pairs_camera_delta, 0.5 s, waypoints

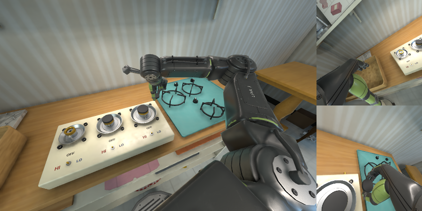R -14 -54 558, 1 73 68, 25 -66 71, 34, tips 15 22 124, 24 71 125, 6 71 125, -10 43 56, -22 42 51. L -478 83 16, 0 73 68, 52 58 -62, 96, tips 15 12 123, 21 -106 124, 4 -106 125, -13 -107 122, -28 -104 102. Base. Head -32 43. Camera 1361, 0 -73 -68

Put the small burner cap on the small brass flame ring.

R: position x=-120 y=+41 z=-44 rotation rx=-0.2 ry=-22.9 rz=-21.1 grip=-15 thumb thumb_x=+1 thumb_y=+16 thumb_z=-4 index index_x=-1 index_y=-9 index_z=-2 middle middle_x=+0 middle_y=-8 middle_z=-2 ring ring_x=+0 ring_y=+0 ring_z=+0 little little_x=+1 little_y=-1 little_z=+0 | base forward=+0 left=+0 turn_left=+0.0 | head pan=+0.4 tilt=+0.0
